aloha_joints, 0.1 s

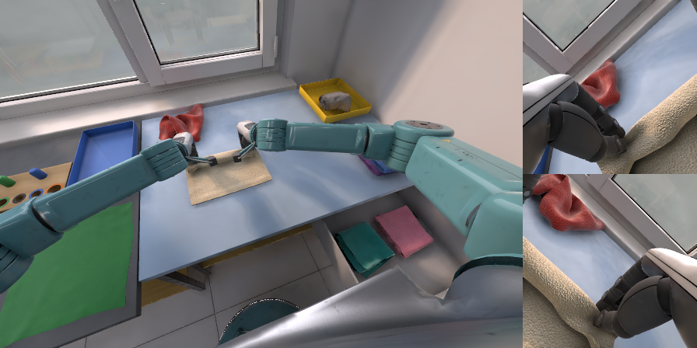R joints 75 36 -79 102 19 -65 73, 633 -124 745, 22 6 -97, 97 6 23, 0, tips 14 35 125, 19 50 125, 4 51 125. L joints 79 22 -83 93 18 -69 78, 642 39 747, 23 -6 -97, -97 6 -23, 0, tips 13 -36 125, 20 -49 125, 4 -50 125. Torso joints 162. Base. Head -20 54. Camera 203 -25 1203, 55 -20 -81, -34 -94 0
[1.382, 0.376, -1.446, 1.621, 0.308, -1.204, 1.353, 0.00, 0.013, -0.036, 0.125, 0.020, -0.049, 0.125, 0.004, -0.050, 0.125, 1.315, 0.630, -1.372, 1.783, 0.330, -1.128, 1.275, 0.00, 0.014, 0.035, 0.125, 0.019, 0.050, 0.125, 0.004, 0.051, 0.125, 0.162, 0.000, 0.000, 0.000, -0.351, 0.951]

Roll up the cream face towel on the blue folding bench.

[1.325, 0.410, -1.484, 1.724, 0.066, -1.227, 1.475, 0.00, 0.017, -0.055, 0.118, 0.020, -0.040, 0.121, 0.005, -0.045, 0.123, 1.232, 0.669, -1.378, 1.883, 0.075, -1.128, 1.393, 0.00, 0.017, 0.052, 0.119, 0.019, 0.038, 0.121, 0.004, 0.045, 0.123, 0.162, 0.000, 0.000, 0.000, -0.350, 0.951]
